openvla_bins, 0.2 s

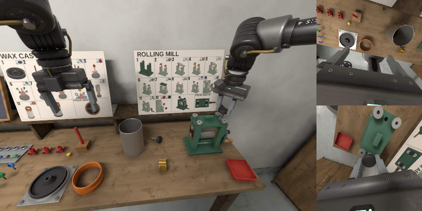R 280 19 507, 0 86 52, -68 -38 63, 35. L -268 8 381, 0 86 52, 100 -5 8, 110. Base. Camera 497, 0 -85 -52

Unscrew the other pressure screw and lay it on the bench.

128 128 128 128 50 81 60 128 128 128 128 128 128 255 128 128 128
